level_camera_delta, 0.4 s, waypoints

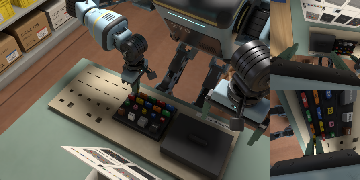R -21 749 640, 0 100 0, -53 0 -85, 8. L 210 534 327, 0 100 0, -79 0 62, 110. Camera 819, -2 76 64, 100 3 0

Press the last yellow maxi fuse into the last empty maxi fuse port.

R499504500500500500492 L500500500
